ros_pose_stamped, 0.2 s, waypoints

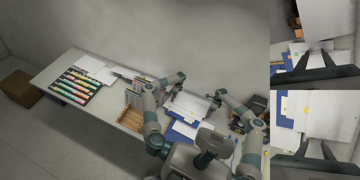R 697 -15 39, -14 1 -99, 99 -2 -14, 54. L 704 314 41, -14 0 -99, 99 -2 -14, 54. Base. Camera -357 149 1387, 56 30 -77, 49 -87 2
right_pose: {position: {x: 0.6972, y: -0.0150, z: 0.0394}, orientation: {x: -0.714, y: -0.697, z: 0.046, w: 0.051}}
right_gripper: {position: 0.0540}
left_pose: {position: {x: 0.7035, y: 0.3138, z: 0.0406}, orientation: {x: -0.711, y: -0.700, z: 0.048, w: 0.048}}
left_gripper: {position: 0.0539}
base: {forward: 0.0000, left: 0.0000, turn_left: 0.000}

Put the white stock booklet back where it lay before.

right_pose: {position: {x: 0.6968, y: -0.0101, z: 0.0324}, orientation: {x: -0.714, y: -0.697, z: 0.046, w: 0.051}}
left_pose: {position: {x: 0.7037, y: 0.3136, z: 0.0340}, orientation: {x: -0.711, y: -0.700, z: 0.048, w: 0.047}}
base: {forward: 0.0000, left: 0.0002, turn_left: 0.000}
